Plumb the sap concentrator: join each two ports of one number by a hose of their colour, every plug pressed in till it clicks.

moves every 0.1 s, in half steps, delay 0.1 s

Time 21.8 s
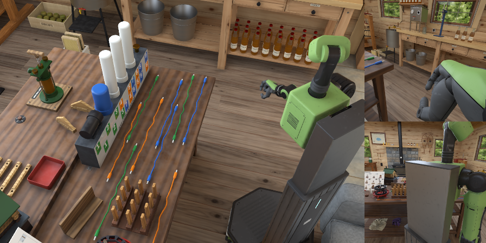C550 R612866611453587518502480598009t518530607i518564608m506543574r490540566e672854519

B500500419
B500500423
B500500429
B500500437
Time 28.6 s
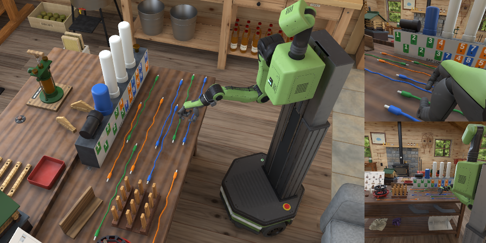C550 R504867557473587458404481520009t517530607i518564608m506543574r490540566e606854598

B500500512
R501500502 B500500506
hold
hold
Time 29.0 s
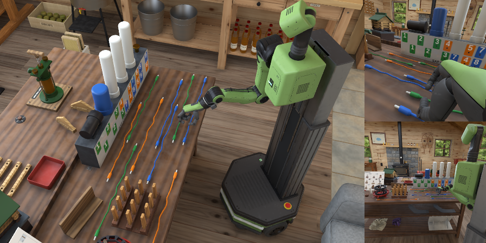C550 R504867552475587457403481516009t517530607i518564608m506543574r490540566e604854597

hold
R499522498503500495500
R499544498505500488500
R499552498506500486500
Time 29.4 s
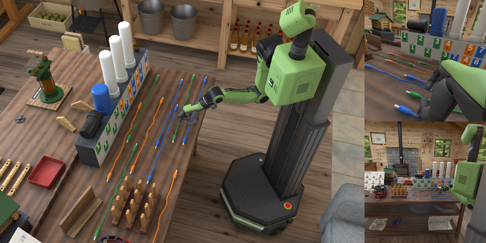C550 R504869552477588458403483516009t517530607i518564608m506543574r490540566e604854596

R500542500505500488500
R500526500
hold
hold
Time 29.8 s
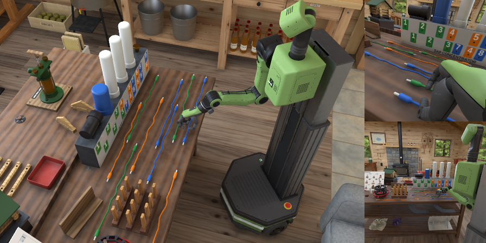C550 R504877552483590460402489516009t517530607i518564608m506543574r490540566e603854595

hold
hold
R496516478496502493500
R491532459492502488500
R490542457492502488500
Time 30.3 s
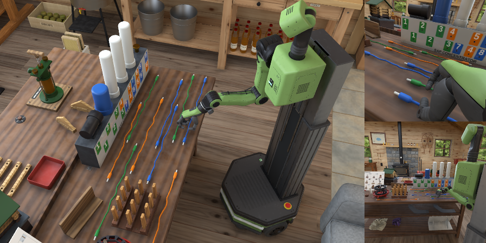C550 R504878551484590459402490516009t517530607i518564608m506543574r490540566e602854594

R495540472497500490500
R499534488500500492500
R501528496502500493500
hold
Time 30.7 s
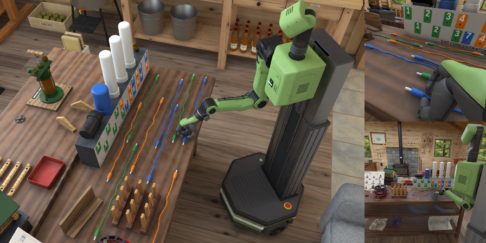C550 R503887544492590457401499517009t517530607i518564608m506543574r490540566e599854588

R500506500501500498500
R500504500
hold
Rt500504500i500496500
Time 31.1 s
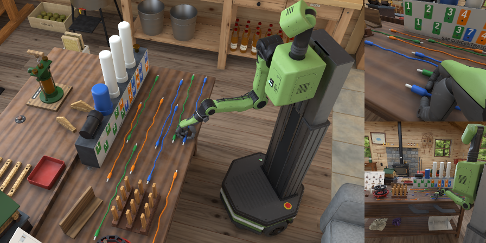C550 R503887544493590457401501517009t518530606i518564607m506543574r490540566e599854587

hold
Rt500504500i500496500
Rt500503500i501496500
Ri501496501
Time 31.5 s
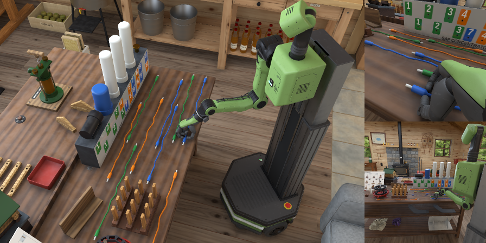C550 R503887544493590457401501517003t518534606i518561607m506543574r490540566e599854587

Ri500496501
Rt500500499i500498499r500500499
Rt501506496i501493495m500500498r500500497
Rt501512493i502489492m500500497
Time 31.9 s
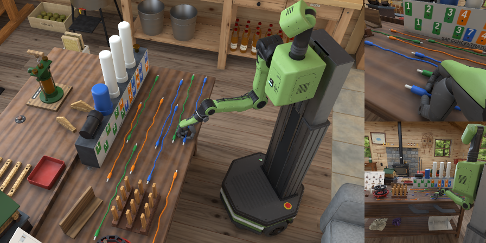C550 R503887544493590457401500517002t518534606i518558608m506543574r490540566e599854587

Rt501513493i502488493m500500497r500500497
R501496502501500502500t501512495i502489495m500500497r500500497
R501468510501500510500t500506498i501494498m500500497r500500497
R499432521499500519500t500504499i501496499m500500497r500500497
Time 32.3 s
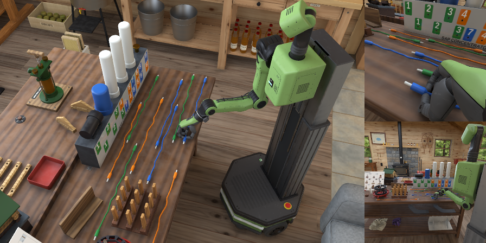C550 R503887544493590457401500517000t518537605i519556606m506543570r490540562e599854588

R498400530499500527500t500505498i501495498m500500497r500500497
R492384531500498531500m500500497
R481378530502498531500i501494498m500500497r500501497
R474378526502498529500t501508496i501493497m500500497
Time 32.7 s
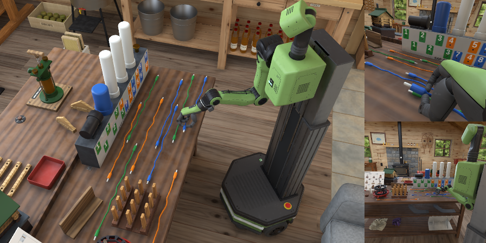C550 R501866550476587457403481516000t518536606i519556607m506544566r490540559e601854594

R465378522503500526500t501509496i502491496
R459378517502502522500t501511494i502490494m500501498r500501499
R454380515501506518500t501513493i502488493
R450382514499508513500t501512494i500489494r500501499
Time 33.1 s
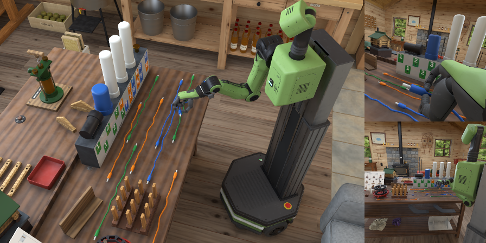C550 R493841555461582459408464516000t517537606i522555607m506544563r490542557e591853600

R447382512498512507500t501507497i498494497m500501499r500501499
R445382511495514504500
R445382511492516500500
R445382511489518499500
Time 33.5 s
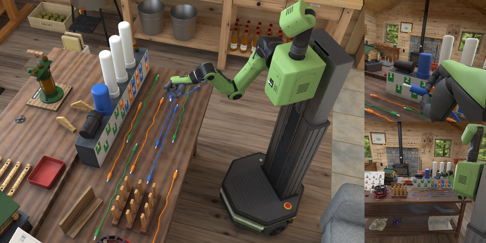C550 R481814557453579460412461526000t516537606i519555607m506545562r490543556e562845596

R447380510485518500500
R449380510483516505500t502508496i501493496
R453382511482514511500t502509495i502492495
R458382512482510519500t502508496i501493496
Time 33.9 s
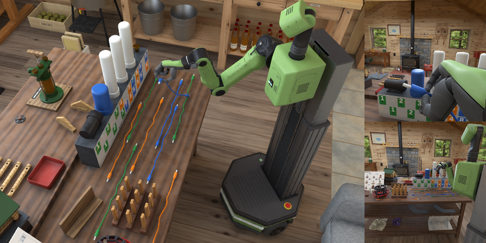C550 R470790559447573457416463540000t516537606i519555607m506545562r490543556e541831591

R464380514480510526500t502509496i502492496
R473384516478508527500t502507497i501494497
R486402518481508520500i501493497
R498432521486508510500t502509495i501491495
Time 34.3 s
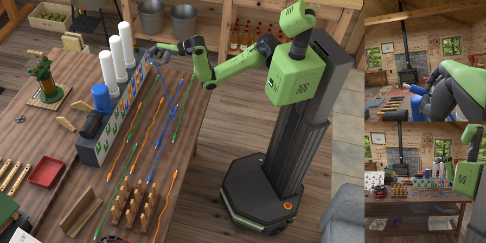C550 R464766562434557451426457551000t517537606i519555607m506545562r490543556e532820591

R497500528493510496500t502511494i502490494
R491566536499512482500t502513493i502489493
R489606542503514474500t502514492i501488492
R491610550507516471500t502509495i499492495
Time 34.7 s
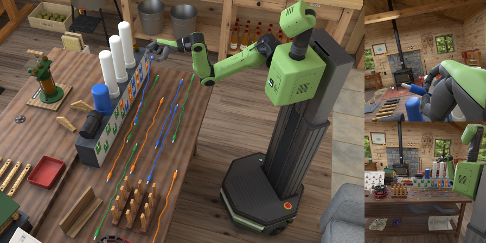C550 R463771567434560454427463557000t517538605i522554607m506545562r490543556e532820595

R488592570514518475500t502506498i498495498
R483570590519522478500t502507497i499494497
R474558602518526481500t502509496i499492496
R466558605509528481500t502511494i501490494
